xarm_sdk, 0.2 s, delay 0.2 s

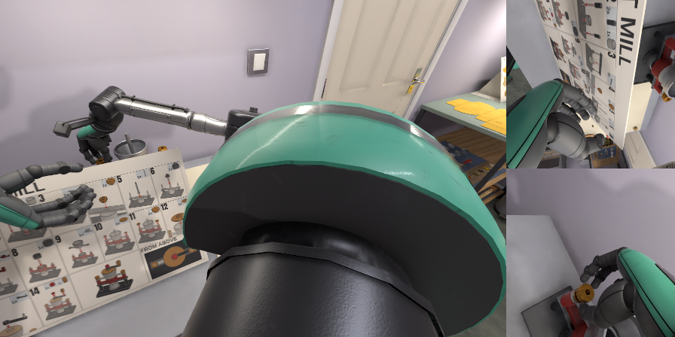R 599 -466 158, 3 0 -100, 98 -17 3, 28, tips 11 24 125, 28 67 126, 6 68 125, -10 42 59, -22 41 53. L 419 -286 283, -27 -95 -17, 1 -18 98, 30, tips 15 -24 124, 21 -69 126, 4 -69 125, -12 -70 122, -28 -72 109. Base. Head -73 38. Camera 44 -83 565, 20 -76 -62, -96 -29 4
right.set_servo_cartesian([599.3, -466.4, 157.9, 178.0, -0.1, 80.2])
right.set_gripper_position(249)
right.move_thumb(11.1, 24.2, 124.5)
right.move_index(28.0, 67.1, 125.6)
right.move_middle(5.6, 67.6, 125.3)
right.move_ring(-10.3, 41.6, 58.7)
right.move_little(-22.2, 41.1, 53.2)
left.set_servo_cartesian([419.4, -286.2, 283.3, 99.9, 3.6, -15.5])
left.set_gripper_position(263)
left.move_thumb(15.3, -24.3, 124.3)
left.move_index(20.9, -69.2, 125.6)
left.move_middle(4.1, -68.9, 125.4)
left.move_ring(-12.4, -69.8, 121.7)
left.move_little(-27.5, -72.0, 109.1)
base.move(0.0, 0.0, 0.0)
head.move(-73.3, 37.8)

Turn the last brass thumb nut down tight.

right.set_servo_cartesian([599.5, -466.5, 157.4, 178.2, -0.6, 80.2])
right.set_gripper_position(117)
right.move_thumb(9.3, 35.3, 123.5)
right.move_index(29.0, 57.5, 124.7)
right.move_middle(11.8, 63.6, 124.3)
right.move_ring(-10.3, 41.5, 60.4)
right.move_little(-21.2, 41.1, 55.2)
left.set_servo_cartesian([419.3, -286.2, 283.4, 99.9, 3.5, -15.5])
left.set_gripper_position(264)
left.move_thumb(15.2, -24.4, 124.0)
left.move_index(20.9, -68.4, 125.1)
left.move_little(-27.5, -71.9, 109.1)
